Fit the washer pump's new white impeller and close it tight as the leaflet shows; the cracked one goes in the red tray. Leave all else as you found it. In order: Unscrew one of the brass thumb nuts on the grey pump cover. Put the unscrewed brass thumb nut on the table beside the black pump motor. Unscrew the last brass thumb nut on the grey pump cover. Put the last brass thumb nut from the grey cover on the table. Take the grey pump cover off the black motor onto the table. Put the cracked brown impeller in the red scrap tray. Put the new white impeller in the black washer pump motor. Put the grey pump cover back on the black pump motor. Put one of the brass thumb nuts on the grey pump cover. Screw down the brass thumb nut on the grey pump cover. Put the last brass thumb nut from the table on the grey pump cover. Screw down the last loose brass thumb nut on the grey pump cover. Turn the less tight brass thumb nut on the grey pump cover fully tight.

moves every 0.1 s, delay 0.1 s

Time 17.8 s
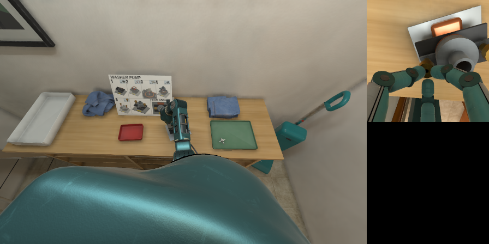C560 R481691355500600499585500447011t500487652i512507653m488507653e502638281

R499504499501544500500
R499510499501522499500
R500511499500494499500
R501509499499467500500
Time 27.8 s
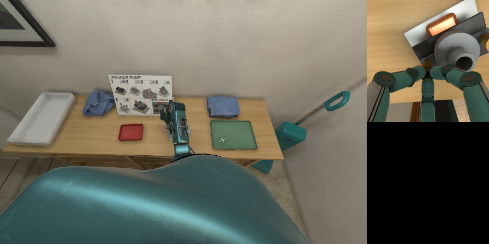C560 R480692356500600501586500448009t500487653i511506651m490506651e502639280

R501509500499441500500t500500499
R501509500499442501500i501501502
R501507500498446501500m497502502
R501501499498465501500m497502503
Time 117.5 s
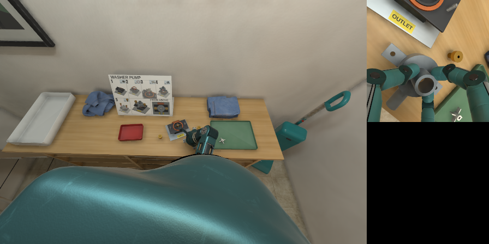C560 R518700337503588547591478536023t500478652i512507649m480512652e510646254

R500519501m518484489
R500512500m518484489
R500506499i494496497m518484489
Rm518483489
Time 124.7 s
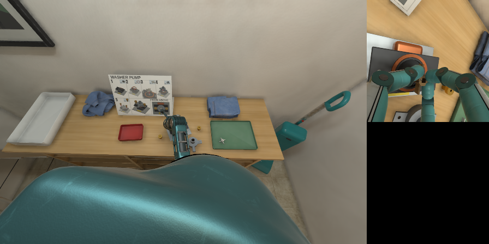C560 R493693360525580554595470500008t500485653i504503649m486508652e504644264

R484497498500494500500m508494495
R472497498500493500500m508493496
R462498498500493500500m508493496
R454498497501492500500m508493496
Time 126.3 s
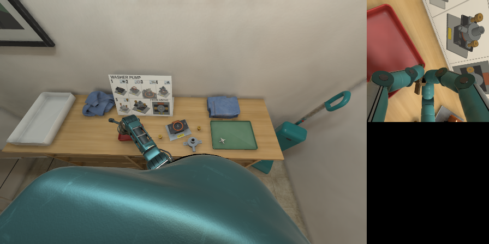C560 R420690356494578562581467549007t500485653i503502649m486508652e480635277

R479499498500495501500t499509496i500501501m507492496
R488499499i500501501m508492495
R496499500500499500500t499509496i500501500m508492495
R500500500t499509496m509491495
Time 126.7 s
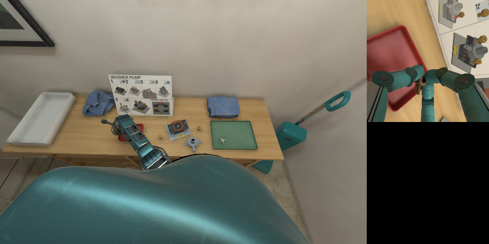C560 R411690356490578562578468553007t500485653i504502649m486508652e475631280

Rt499509496i500501500m509491495
Ri500501500m509491494
R500504500i500501500m509491494e501504500
R500511500i500501500m509491494e500512500
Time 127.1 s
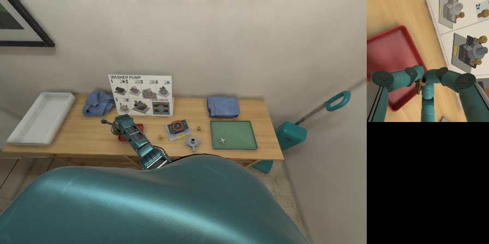C560 R411690356490578562578468554008t500485653i504502649m486508652e474631280

R500519500i500501500m509491494e500519500
R500522500t499509495m509491494e500522500
R500521500m509491494e501522500
R500515500t499510495m509491494e501518499
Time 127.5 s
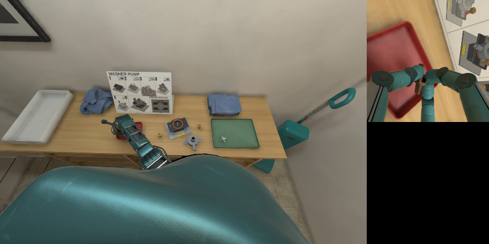C560 R412690356490578562578468554008t500485653i504503649m486508652e474630280

Rt499510496i500501501m509491494
Rt499510496i500501501m509491494
Rt499510496i500501501m509491494
Rt499510495i500501500m509491494
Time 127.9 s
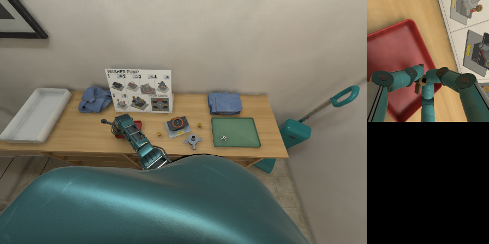C560 R411689356490578562578468554008t500485653i505503649m486508652e474631280

R500501500t499510495i500501500m509491494
R500502500t499510495i500501500m509491494
R498510499502500501500i500501500m509491494
R495519499503500502500i499501500m509491494
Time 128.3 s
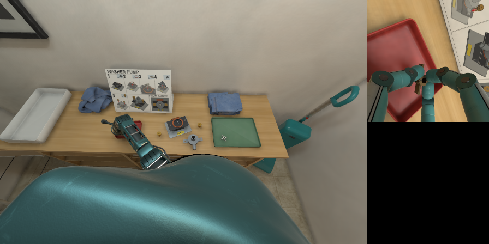C560 R411690356490578562578468554008t500485653i505503649m486508652e474631280

R495525499503500501500i499501500m509491494
R496524500i499500500m510490494
R499519500t499511495i497499499m511489493
R500513500t499512494i496499498m512489492
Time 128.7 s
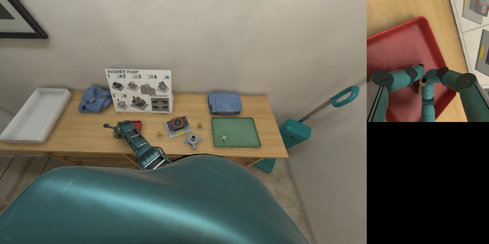C560 R410700356489575565578466552008t500485653i505503649m486508652e472630281

R501507500t499511495i498500499m510490493
Rt499509496i501502501m508491495
Rt499508496i501502501m508491495
Rt499509496i500501501m508491495
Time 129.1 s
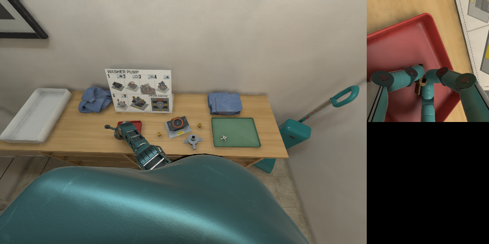C560 R410703356489575565578467552008t500485653i505503649m486508652e471629282

Rt499507497i500501501m507493496
Rt500502499i499500500m502498499
Rt500499500i500500499m499500500
Rt500499500i501500499m499501500
Rt500498500i502501500m498501500
Rt500498500i503502500m498501500
Rt500495500i507504501m496502500
Rt500497499i509505502m496502500
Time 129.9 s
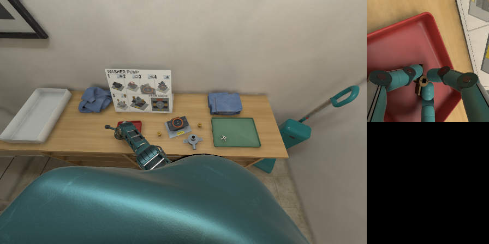C560 R410703355489576565578467552013t500482653i507504649m484509652e471629282

Ri508505502m498501500
Ri506503502
Rm501499500
Ri502501501
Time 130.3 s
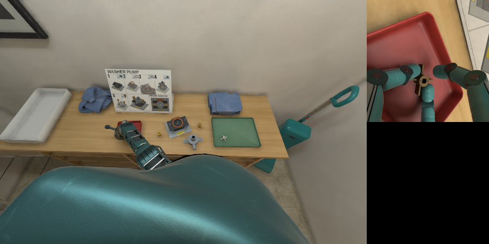C560 R410703356489576565578467552024t500479652i516509651m481511652e471629282

hold
hold
R500497501
R499493503
R500486502
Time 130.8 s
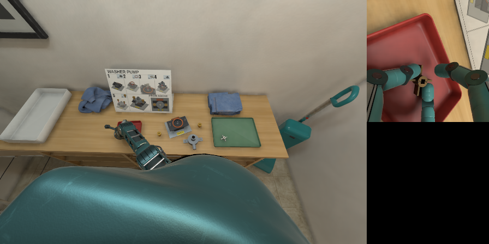C560 R410702356489575565578467552025t500479652i517510652m482511652e471629282

R503479501
R518477498500503500500
R534479495500505500500
R546485493500506500500
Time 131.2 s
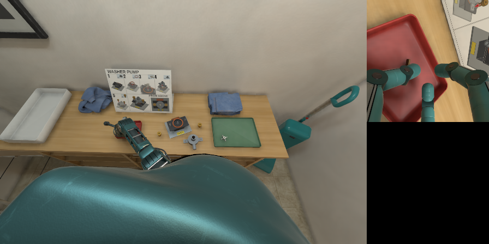C560 R415694356490576565580467550025t500479652i517510652m482510652e475632279

R552489492499506500500
R554492492499506500500
R554492493500507500500
R554492493500507500500
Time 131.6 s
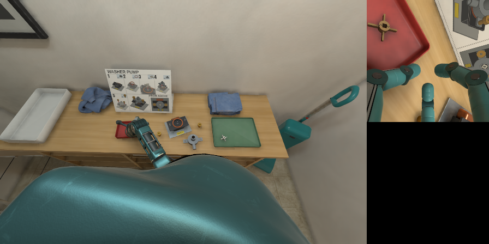C560 R436689352495576564584468544025t500479652i517510652m482510652e489641269

R554492493499506499500
R554492492499506499500
R553493493499507500500
R554494493499507500500
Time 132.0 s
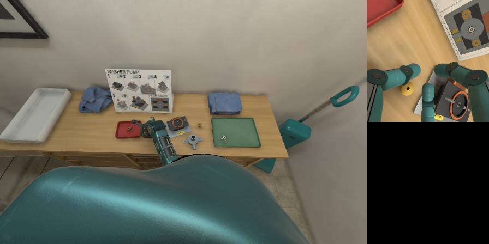C560 R459685349501577564588469537025t500479652i517510652m482510652e499645260

R554495493499506499500
R554497492499506499500
R553499492499507500500
R554501493500507500500
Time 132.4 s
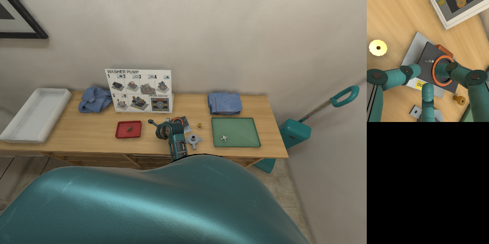C560 R482683345506578562591470529025t500479652i517510652m482510652e505646252

R554502493500506499500
R553504493499506499500
R553506493499507499500
R553508493499507499500
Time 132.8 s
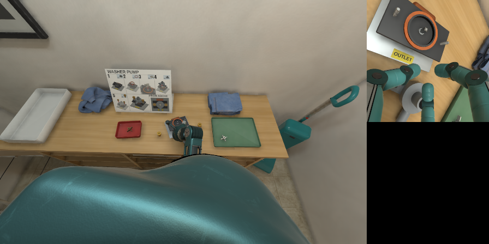C560 R505684342511578561593470521025t500479652i517510652m482510652e507646247

R553508493499506499500
R554507493499506500500
R554508493499507500500
R553508493499507499500
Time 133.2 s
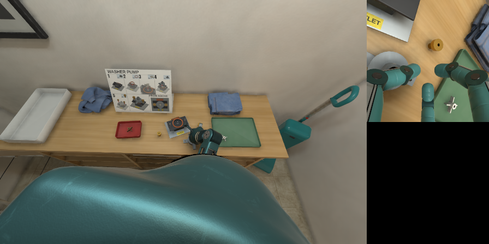C560 R526687339516579559594470514025t500479652i517510652m482510652e508646247

R553508493499506499500
R553508493498506499500
R552508493498507500500
R546508494499506500500
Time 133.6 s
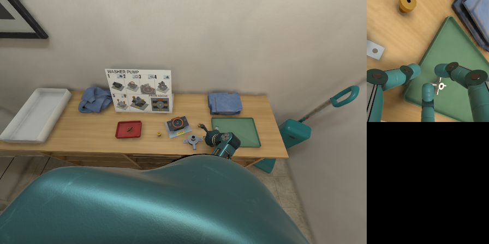C560 R548690336521580557595470506025t500479652i517510652m482510652e513646252

R539507495499505499500
R530504496499504499500
R522503497
R511502498
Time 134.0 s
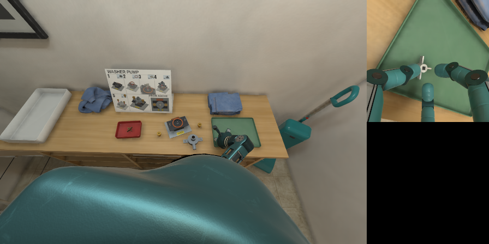C560 R567693333525580554596470499025t500479652i517510652m482510652e520644257

R503500499500501500500
R500500500
hold
R500501501t500498500i503501500m498501500
R499507504
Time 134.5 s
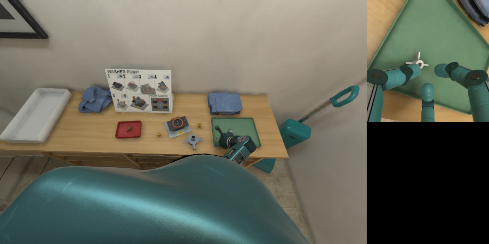C560 R569694333526580554596471499025t500479652i517510652m482510652e522644258

R498514507499500499500
R499517509
R501517509
R502513507
